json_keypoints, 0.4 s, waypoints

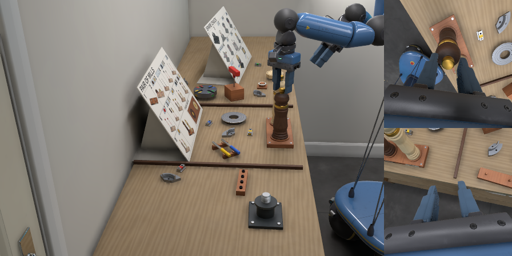R 438 -84 1010, 64 -1 -77, -2 -100 0, 36. L 685 145 1022, 0 -1 -100, 53 -85 0, 36. Base. Camera 1323 1490 1614, -21 -87 -45, -97 25 -4
{"right": {"points": [361.8, -82.5, 1102.0, 438.9, -55.9, 1009.7, 437.9, -111.7, 1009.7]}, "left": {"points": [685.1, 145.7, 1141.9, 700.0, 121.4, 1022.0, 670.5, 168.8, 1021.7]}, "base": [0.0, 0.0, 0.000]}

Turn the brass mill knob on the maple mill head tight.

{"right": {"points": [501.1, -15.6, 1144.5, 542.3, 21.6, 1033.1, 549.2, -43.9, 1033.2]}, "left": {"points": [686.1, 147.0, 1155.1, 700.8, 122.6, 1035.2, 671.3, 170.0, 1035.0]}}
